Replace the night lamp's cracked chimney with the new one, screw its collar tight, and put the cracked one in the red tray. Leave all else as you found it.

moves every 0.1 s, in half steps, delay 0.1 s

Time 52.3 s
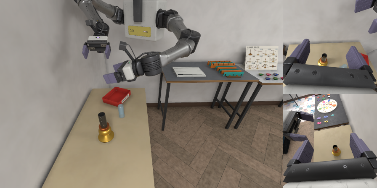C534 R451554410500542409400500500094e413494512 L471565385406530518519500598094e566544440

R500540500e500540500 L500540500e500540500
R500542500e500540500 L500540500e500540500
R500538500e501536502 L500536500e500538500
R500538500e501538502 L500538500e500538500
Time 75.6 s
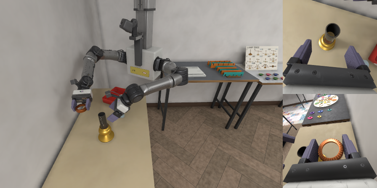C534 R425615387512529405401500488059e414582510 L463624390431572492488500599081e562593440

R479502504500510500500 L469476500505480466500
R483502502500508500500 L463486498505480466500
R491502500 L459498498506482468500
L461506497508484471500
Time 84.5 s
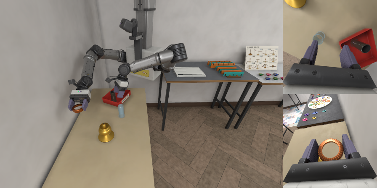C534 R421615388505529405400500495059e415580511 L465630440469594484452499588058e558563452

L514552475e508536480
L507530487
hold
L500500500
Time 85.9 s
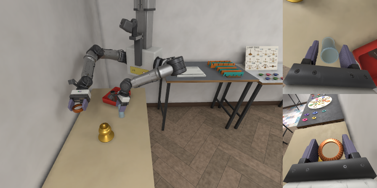C534 R421615388505529405400500495059e415580511 L467653432471594484451500587054e556579444

hold
L500500500
L500500500500500500480
hold
hold
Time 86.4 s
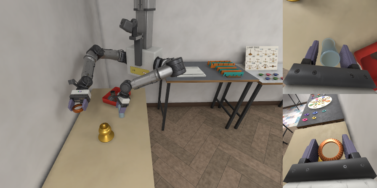C534 R421615388505529405400500495059e415580511 L467655432471594484451500587054e556580444

hold
hold
hold
hold
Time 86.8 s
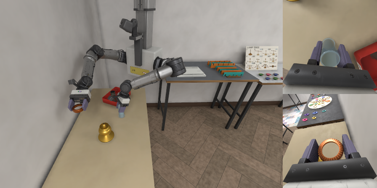C534 R421615388505529405400500495059e415580511 L467655432471594484451500587038e556580444

hold
L500472500500500500494
L499440498500502500500
L497410495
L496400491e513460518
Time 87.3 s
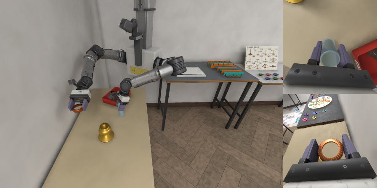C534 R421615388505529405400500495059e415580511 L467649432471594484452500588038e557577445

L491394482500502500500e506462517
L484396468e496470515
L478412446500504500500e479484508
L470430430
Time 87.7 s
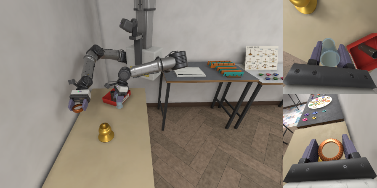C534 R421615388505529405400500495059e415580511 L465626427471594485453500588038e557570448

L463454413498504501500
L459478404498504501500
L458496398
L459506400498502501500
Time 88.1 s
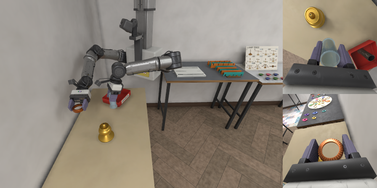C534 R421615388505529404400500495059e415580511 L458618409470594486456500590038e545575447

L460514406498504501500
L465520417
L475526441
L485530465
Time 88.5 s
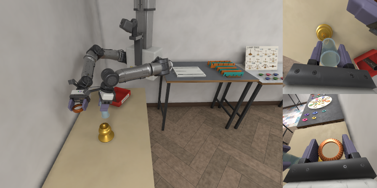C534 R421615388505529405400500495059e415580511 L450620391469594486458499591038e528584447

L494522483
L498508492500500500500
L499500498
hold
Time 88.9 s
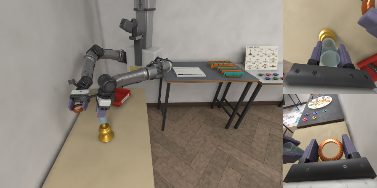C534 R421615388505529405400500495059e415580511 L449624388469594486458500591038e525587447

hold
hold
L504510500497500504500
L506522499496500506500
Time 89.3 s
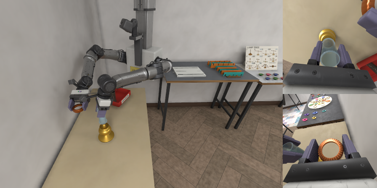C534 R420615388505529405400500495059e415580511 L449624388469594485458500591038e527587446

L507532501495500512500
L506534504494500514500
L506528504496500513500
L504520503497500508500
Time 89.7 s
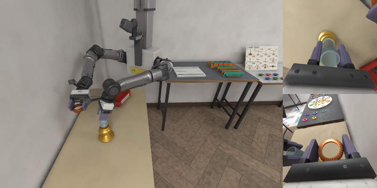C534 R421615388505529405400500495059e415580511 L450630388462591482458500591038e534588444

L502512499
L502508499
L504504503
L506502504
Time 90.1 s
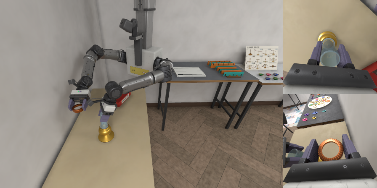C534 R420615388505529405400500495059e415580511 L451633388460590481458500591038e537589443

L502502499502500495500
L498504496506500486500
L493506495507500483500
L491506496507500483500
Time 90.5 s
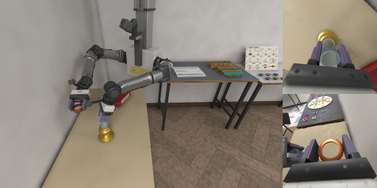C534 R420615388505529405400500495059e415580511 L450633388464592484458500591038e535590443

L495504498
hold
L500502500
hold
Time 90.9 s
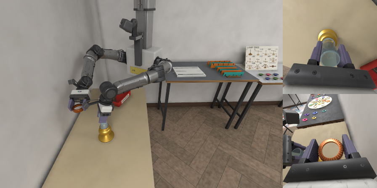C534 R421615388505529405400500495059e415580511 L450634388469594486458500591038e528591445

hold
L500502500500500500520
hold
hold
hold
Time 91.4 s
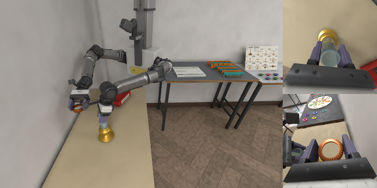C534 R421615388505529405400500495059e415580511 L450634388469594486458500591044e528591445

hold
hold
L502496499498502501536
R508496498500498500500 L512476501497506508500
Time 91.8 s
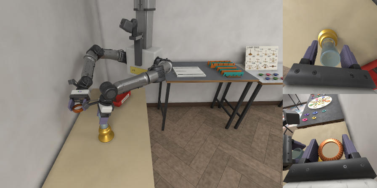C534 R421615388505529405400500495059e415580511 L450634388469594486458500591067e528591445

R517494498500494500500 L524458504493512517500e564470490
R525490496500490500500 L538460504490516525500
R528490497500488500500 L545480505490518530500
R528490497500488500500 L546498506490520534500
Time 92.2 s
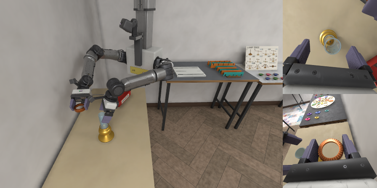C534 R425614387511529405401500489059e415581510 L456627389454587484468500595094e545587442

R529492499500488500500 L539506507490522534500
R532496497500486500500 L531518505492522533500
R536500496500484500500 L522528500495522534500
R538502495500484500500 L514536497496522533500
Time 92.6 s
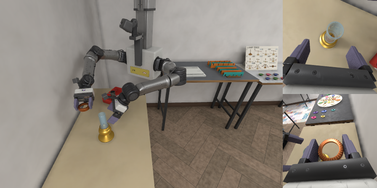C534 R432613387520530407402500479059e415583510 L463630390432572488483500598094e563596440

R538504496500484500500 L510542497496522533500
R540508496500482500500 L506546495497522535500
R541508497500482500500 L504550494500520536500
R543510496500482500500 L501554493502520535500
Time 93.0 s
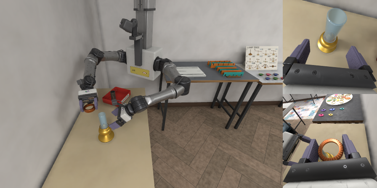C534 R440614386531530410405500468059e415588508 L464639389416554498498500600094e569613439

R543510496500482500500 L498556492501522533500
R543514496500480500500 L496558491501522533500
R541512497498480501500 L494558492504522534500
R537512497499484498500 L494556492504520530500
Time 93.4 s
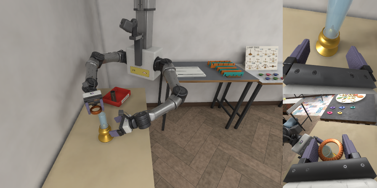C534 R449616385543530415411500455059e417594505 L464651387406532513513499599094e564632440

R532510497499486498500 L495546494504516525500
R519506497 L496526496501508515500
hold
L500500500500500500500
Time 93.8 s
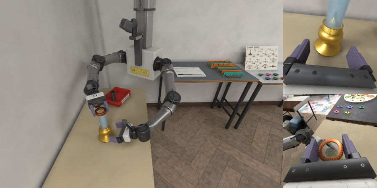C534 R453618385548529417414500450059e419597504 L463657386404521520520500598094e557640442

L500500500
R500500500 L496500500
R500512500504500496500 L476506505502500504500
R502522499507500487500 L453512510502500508500
R499526498510500484500 L442512513502500508500
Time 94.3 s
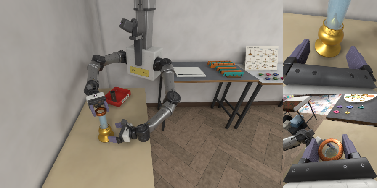C534 R453619385549529418414502450059e419597504 L462658386404520520521500598094e555640442

R497522499510500484500 L446506513
R497514499506500490500 L460502509
R502510499 L473502504500500500468
R504504500 L487502502
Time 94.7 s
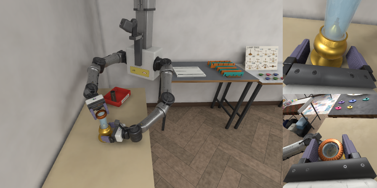C534 R453623385552529420414514450059e420601503 L451659389403516520521500598094e546642443

R506504504497500504500 L494500501
R504504504492500515500
R501506502487500522500 L500500500
R499504498491500518500
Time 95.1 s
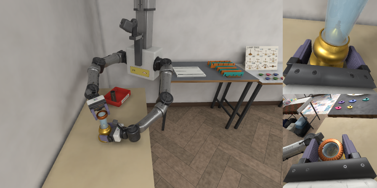C534 R454624385550529419414509450059e419601503 L449659389403516521521500598082e544642443

R499504498496500506500
R500500500
hold
hold
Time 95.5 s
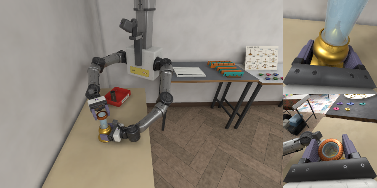C534 R453625385548530417414500450059e418601503 L449659389404516521521500598075e544642443

hold
R500530500e501514497
R497560499
R498580501
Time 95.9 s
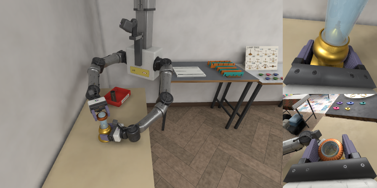C534 R453631385548530418414500449059e419604503 L449659389404516521521500598075e545642443

R498576501
R500558500
R500536500500500500510
R500516500500500500503
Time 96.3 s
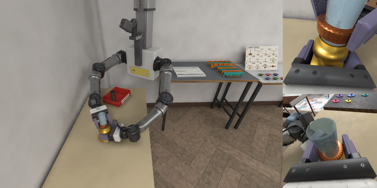C534 R453642385548529417414500450059e418613503 L449659389404516521521500598075e544642443

R498510501
R493504513
R488504521
R489500519
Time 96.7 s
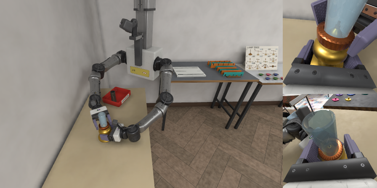C534 R452644387548529417414500450063e417614503 L449659389404516521521500598075e544642443

hold
hold
hold
hold
hold
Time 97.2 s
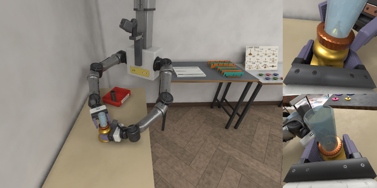C534 R451644388548530417414500450062e413613505 L449659389403516521521500598075e544642443

R496500497
R493500490
R505502470
R517500454
R523500466
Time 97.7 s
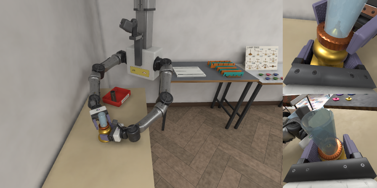C534 R454644384549530418414501449064e422616501 L449659389403516520521500598075e544642443

R517500494
R497500530
R478500546
R475500535
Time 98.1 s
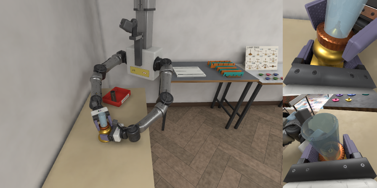C534 R453644387548529417413500450063e416614504 L449659389404516521521500598075e545642443

R482500504
R500500469
R518500451
R522500464
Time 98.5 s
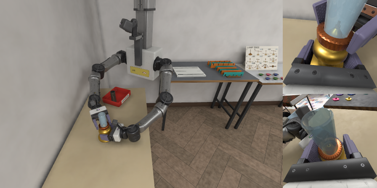C534 R453644385549530418414501449064e417615503 L449659389403516520521500598075e544642443

R516500496
R497500530
R478502546
R476500532
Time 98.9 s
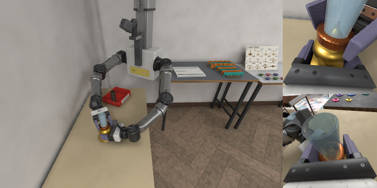C534 R454644385548529417413500450063e420616502 L449659389404516521521500598075e545642443

R482500504
R503500470
R518502451
R522500464
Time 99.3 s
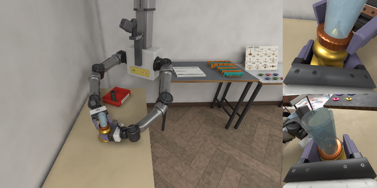C534 R454644384549530418414501449063e422617501 L449659389403516521521500598075e544642443

R515500495
R497500530
R478502546
R475500535
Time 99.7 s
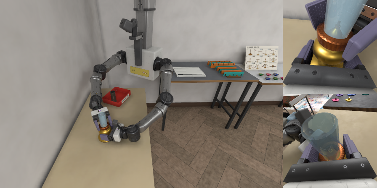C534 R453644387548529417413500450063e416615504 L449659389404516521521500598075e545642443

R482500504
R502500468
R518502451
R522500464
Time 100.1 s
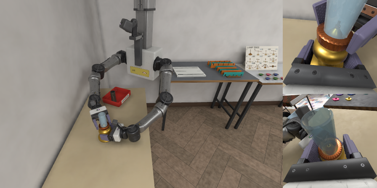C534 R453644385549530418414501449063e417615503 L449659389403516521521500598075e544642443

R516500496
R497500530e448474517
R478502546
R476502532
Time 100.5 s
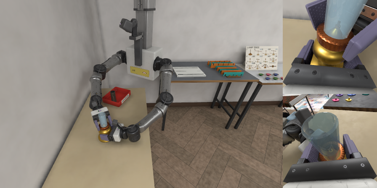C534 R453644387548529417413500450063e416614504 L449659389404516521521500598075e545642443

R482502504
R503500470
R518498451
R522498464
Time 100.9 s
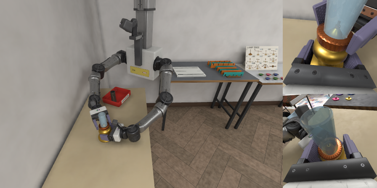C534 R454645384549530418414501449063e422616501 L449659389404516521521500598075e544642443

R517498494
R497500530
R478500546
R475500535
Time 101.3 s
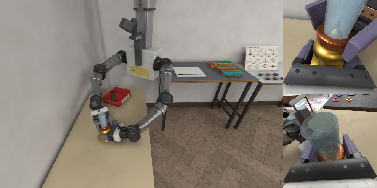C534 R454645385548529417413500450063e421615502 L449659389404516521521500598075e544642443

R482500504
R502500468
R520500450
R522500464
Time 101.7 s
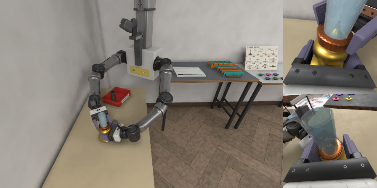C534 R454645383549530418414501449063e422616501 L449659389404516521521500598075e544642443

R516500496
R497500530
R478500546
R476500532
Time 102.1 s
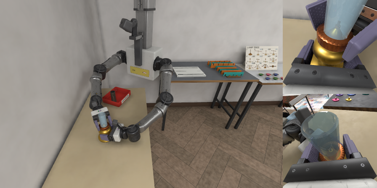C534 R454645385548529417413500450063e420616502 L449659389404516521521500598075e545642443

R481500503
R503500470
R518500451
R523500466
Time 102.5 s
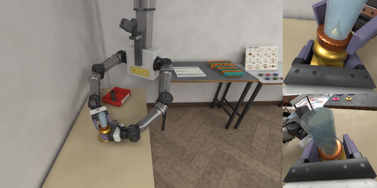C534 R454645383549530418414501449063e422617501 L449659389404516521521500598075e544642443

R516500496
R496500529
R478502546
R477500534
